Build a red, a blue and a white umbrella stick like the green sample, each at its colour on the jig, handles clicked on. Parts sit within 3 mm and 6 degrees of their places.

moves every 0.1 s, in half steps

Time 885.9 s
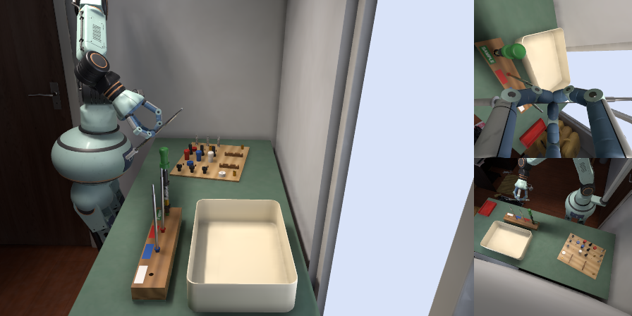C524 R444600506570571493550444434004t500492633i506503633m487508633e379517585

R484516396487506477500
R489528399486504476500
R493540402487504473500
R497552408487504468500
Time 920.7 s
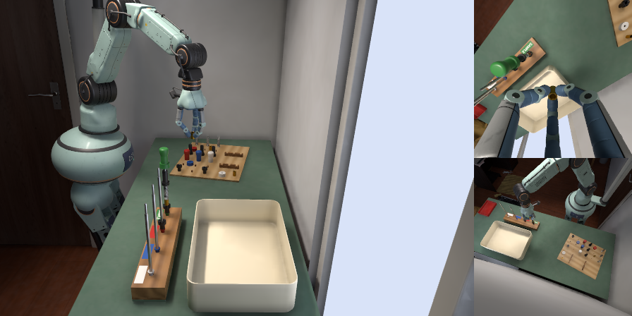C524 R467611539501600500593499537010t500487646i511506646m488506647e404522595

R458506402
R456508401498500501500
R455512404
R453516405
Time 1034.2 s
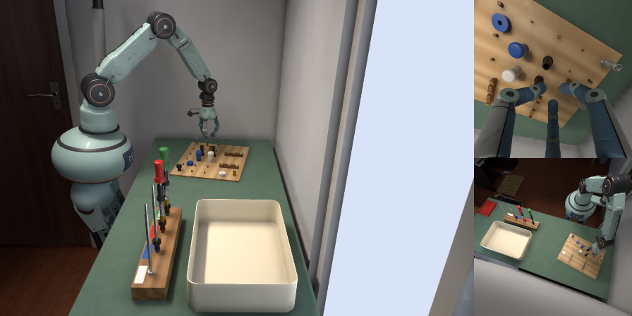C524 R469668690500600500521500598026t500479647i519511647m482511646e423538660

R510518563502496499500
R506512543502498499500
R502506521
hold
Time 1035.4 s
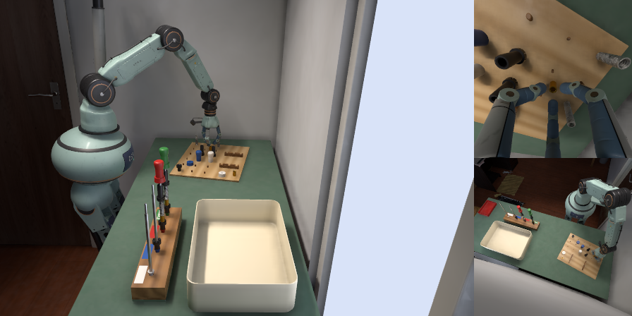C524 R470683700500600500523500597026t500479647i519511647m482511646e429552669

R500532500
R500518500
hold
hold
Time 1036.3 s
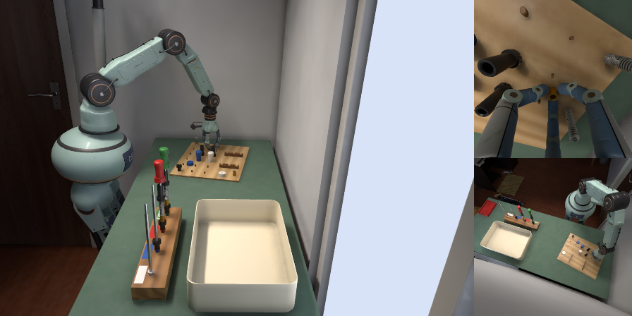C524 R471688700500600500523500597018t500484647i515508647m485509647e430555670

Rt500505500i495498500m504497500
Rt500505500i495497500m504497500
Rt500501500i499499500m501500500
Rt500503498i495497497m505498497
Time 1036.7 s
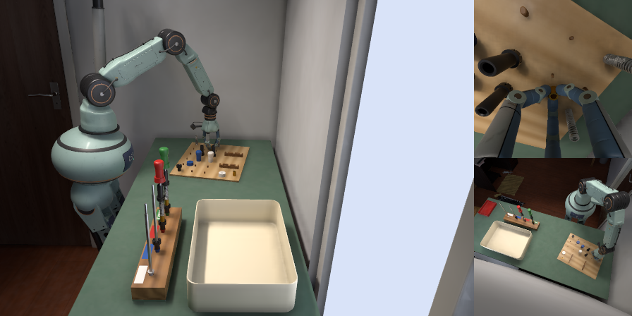C524 R471688700500600500523500597012t500487647i512507648m487507647e430555670

Rt500506497i492495495m508496496
hold
Rt500505497i493496496m507496496
hold
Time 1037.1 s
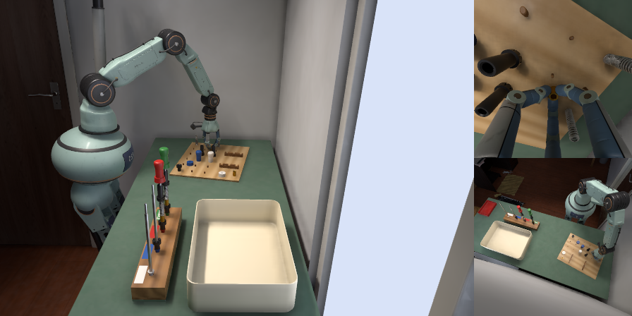C524 R470688700500600500523500597010t500488647i512506647m488507647e430555670

hold
R500484500m506497497
R500462500
R499440498
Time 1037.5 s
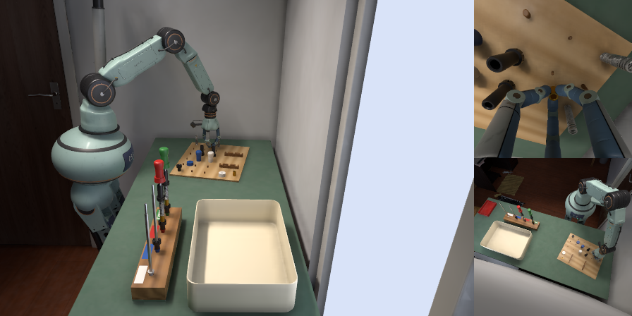C524 R471686700500600500523500597010t500488646i512506647m488506646e429552669

R500422494500504500500
R498412475500512500500
R493414451498520501500
R492430428499528503500
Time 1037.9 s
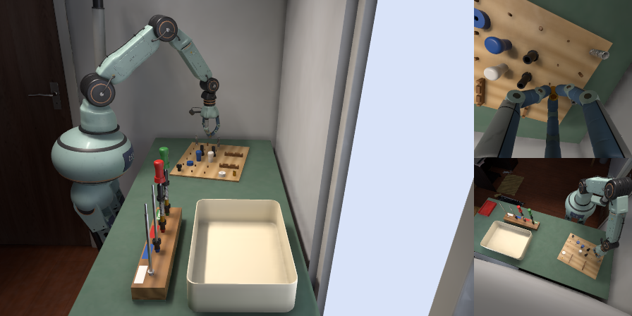C524 R470666694501600500531500595010t500488646i512506647m488506646e422538661

R491446413501532502500
R489462403500530500500
R489474397498526501500
R488480395498526501500
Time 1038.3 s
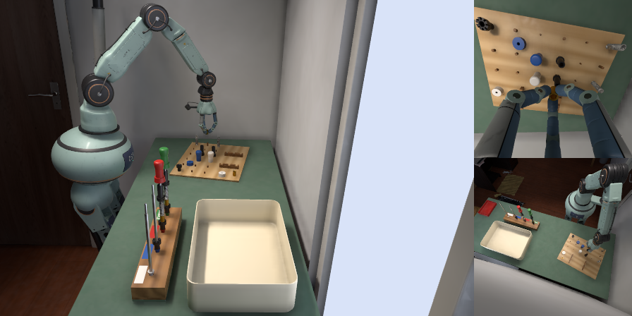C524 R468657673500600501552499586010t500488646i512506647m488506646e417528648

R488482395498526501500
R489482392498524501500
R489482392498524501500
R488484395498526501500
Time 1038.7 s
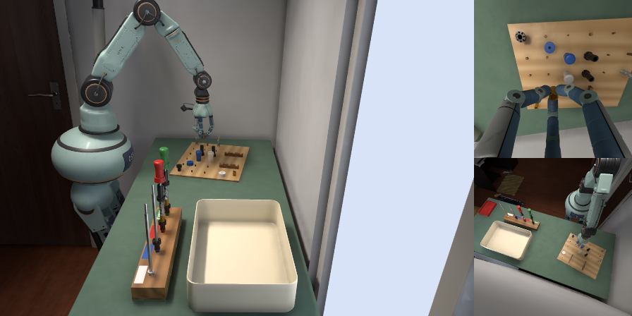C524 R466653652500600501565499576010t500488646i512506647m488507646e412522636

R488488395498526501500
R489490392498526501500
R488490390498526501500
R488494395498526501500
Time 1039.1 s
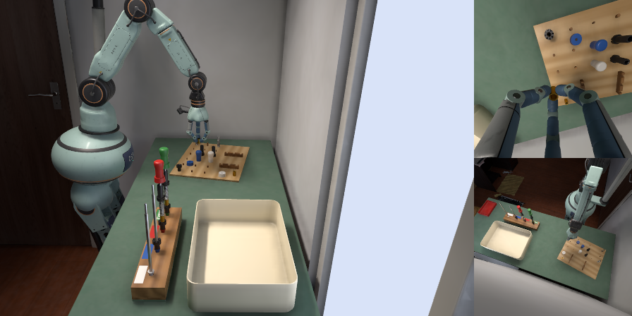C524 R463650626500600501581500559010t500488646i512506647m488507646e409519626

R488496395498526501500
R489496392498524501500
R489496392498522501500
R489498403498516501500
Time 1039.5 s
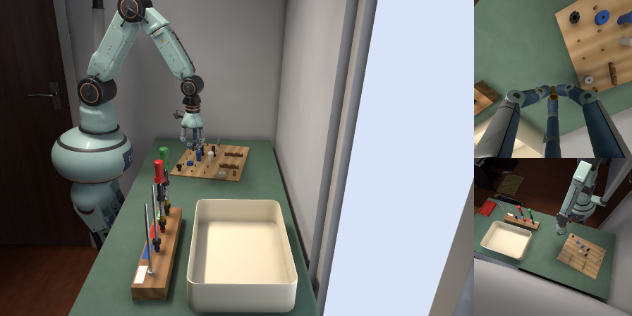C524 R460649602500600501590500543010t500488646i512506647m488507646e407519616

R491500413498512501500
R492500432498508501500
R495500455498504501500
R497500477
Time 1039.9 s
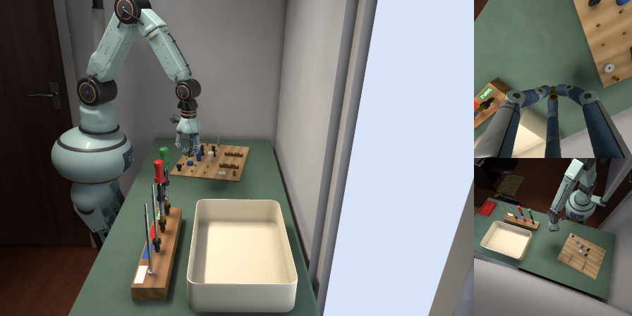C524 R458649587500600501593500537010t500488646i512506647m488507646e407520609

hold
hold
hold
B500498500
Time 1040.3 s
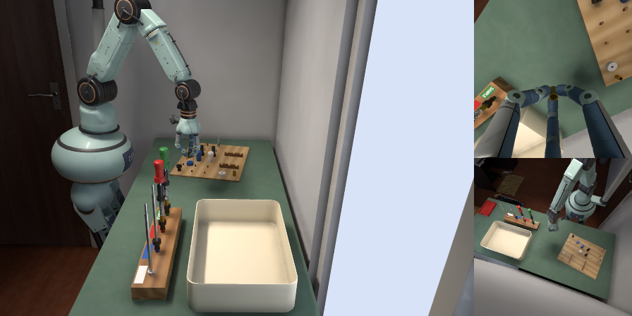C524 R458649586500600500593500537010t500488646i512506647m488507646e407520609

B500492500
R501500497500502500500 B500484500
R500500496 B500476500
B500472500
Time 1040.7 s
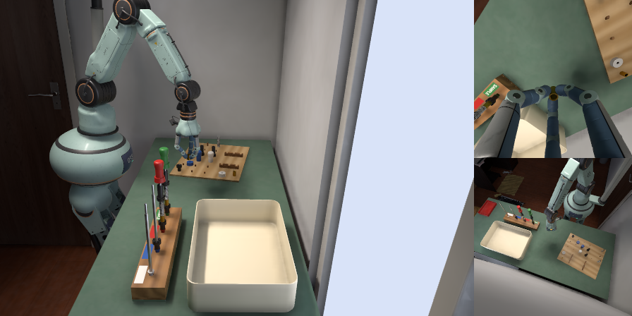C524 R458649580500600500593500536010t500488646i512506647m488507646e407520603

B501471500
B501474500
B500480500
B500488500
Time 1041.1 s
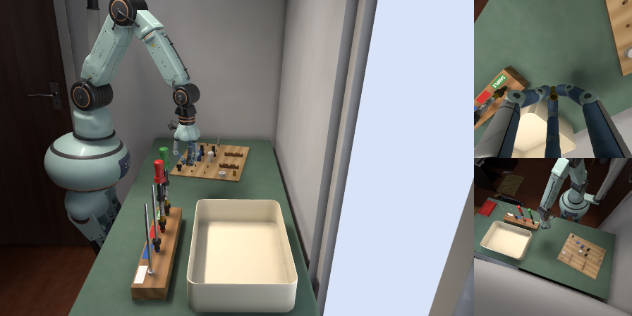C524 R459649569500600500593500536010t500488646i512506647m488507646e408520591

Rt500504498i492497496m505496497
hold
hold
hold
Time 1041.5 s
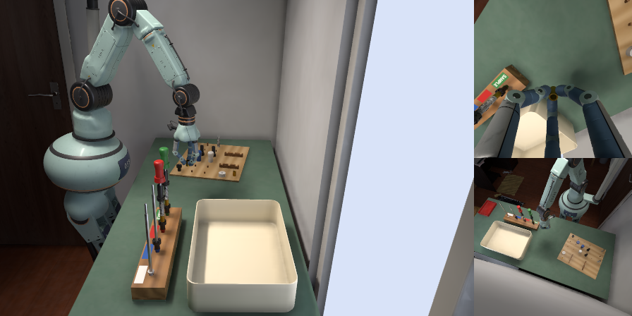C524 R459649568500600500593500536010t500487646i511507646m487506646e408520590

hold
Ri493495496m507498497
hold
hold
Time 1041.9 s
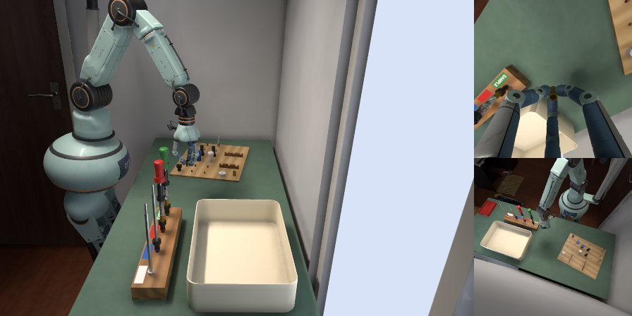C524 R459649568500600500593500536010t500487646i511507646m488506646e408520590

hold
R506492487
R512484471
R519474451
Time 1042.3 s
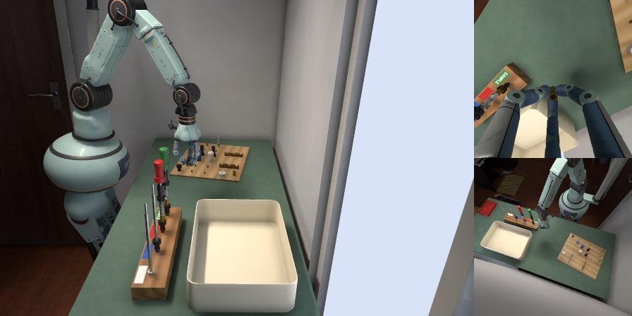C524 R460647565500600500593500536010t500487646i511506646m488506646e408520589

R526466436
R531460423
R535456415
R531454412
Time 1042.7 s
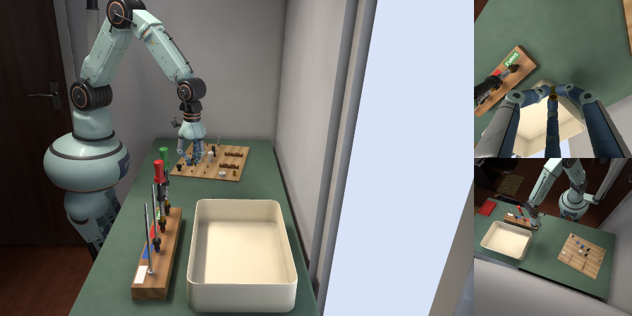C524 R466640551500600500593500536010t500487646i511506646m488506646e409522583

R526456410
R521456407
R516456405
R507460405
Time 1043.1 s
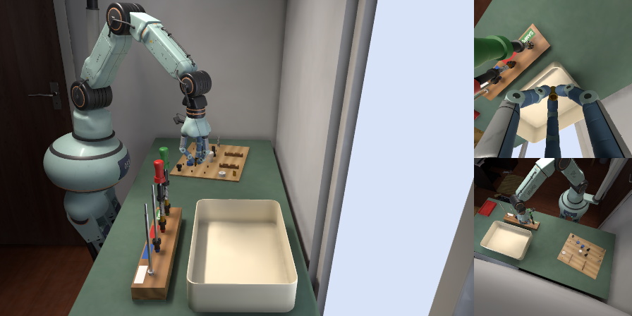C524 R472629528500600501593500537010t500487646i511506646m488506646e410527575

R499462401
R488466401
R478470403
R468474405
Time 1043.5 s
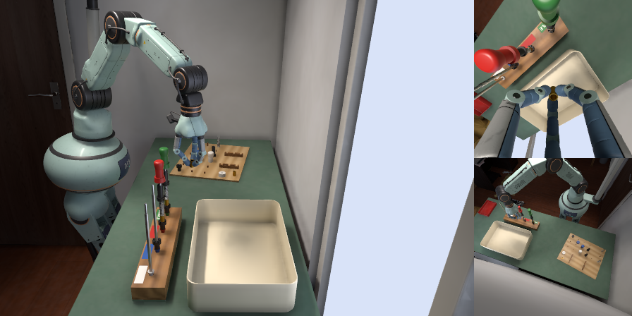C524 R470621506500600501593500537010t500487646i511506646m488506646e410533564

R461478408
R451484410
R444490415
R441496424
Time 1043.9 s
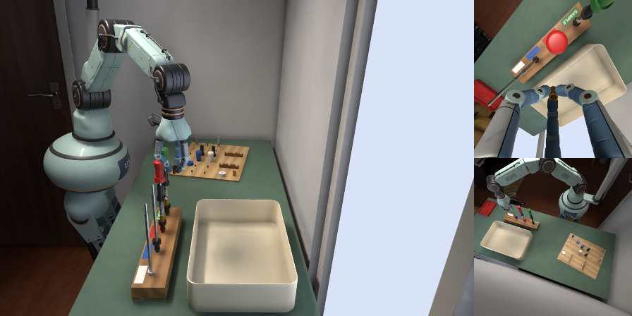C524 R461617489500600501593500537010t500487646i511506646m488506646e407538553

R447500437
R460500454
R473500470
R486500486
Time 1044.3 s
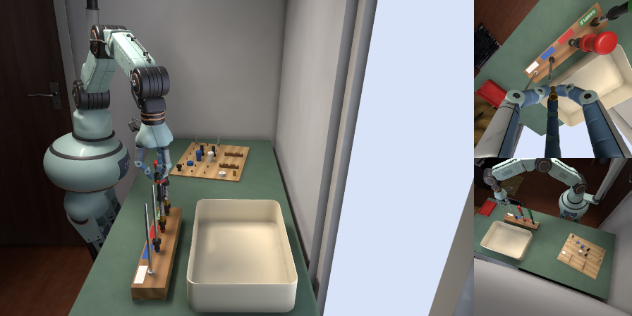C524 R451617476500600500593500537010t500487646i511506646m488506646e403541547

hold
hold
R500500500
hold
R496504501
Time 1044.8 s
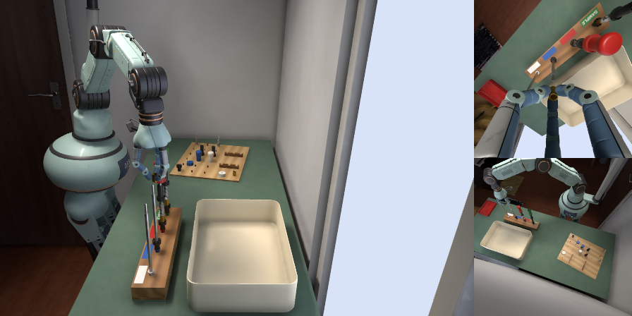C524 R449617475500600500593500537010t500487646i511506646m488506646e403541547

R491508506
R489510509499500498500
R490510508
R495514504
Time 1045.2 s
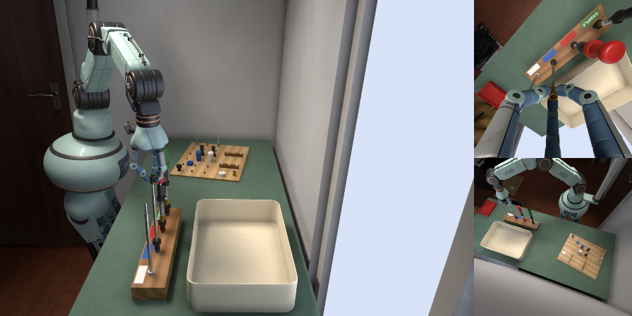C524 R447619476501600500593499537010t500487646i511506646m488506646e402539549

R498520501
R500526500
R500532500
R500536500
